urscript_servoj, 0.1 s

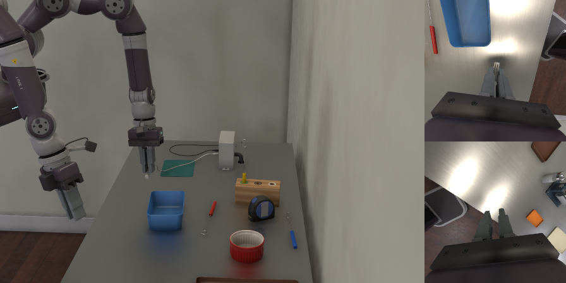R joints -17 35 34 93 -29 1 149, 472 -65 174, 27 8 -96, 94 -24 25, 18. L joints 34 43 38 94 76 8 0, 361 352 103, 11 -9 -99, -94 -33 -8, 10. Torso joints 902. Base. Camera 1365 -920 817, -49 79 -36, 85 52 0
servoj([-0.2937, 0.6145, 0.5991, 1.6304, -0.5030, 0.0119, 2.5954]) # right
rq_move(205) # right
servoj([0.5876, 0.7524, 0.6610, 1.6434, 1.3187, 0.1406, 0.0006]) # left
rq_move(228) # left
set_torso([0.902])
set_base([0.000, 0.000, 0.0000])

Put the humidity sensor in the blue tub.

servoj([-0.2942, 0.6110, 0.6039, 1.6290, -0.5031, 0.0117, 2.5960]) # right
servoj([0.4376, 0.9418, 0.3135, 1.8153, 1.3329, -0.0105, 0.1288]) # left
rq_move(255) # left
set_base([0.000, 0.000, -0.0001])
